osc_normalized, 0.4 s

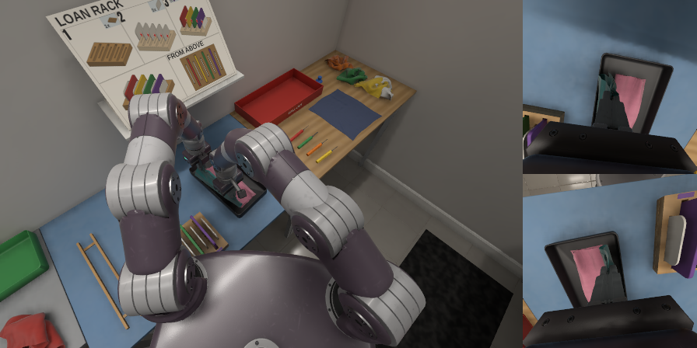R 408 151 911, 0 0 -100, -78 62 0, 3. L 522 291 913, 7 9 -99, 78 -62 0, 3. Base. Head 5 57. Camera 13 8 1678, 54 4 -84, 8 -100 0

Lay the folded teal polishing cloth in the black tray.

[0.094, -0.059, -0.145, 0.000, 0.000, 0.000, 0.97, 0.096, -0.059, -0.145, -0.030, 0.032, 0.002, 0.97, 0.000, 0.000, 0.000, 0.000, 0.000]
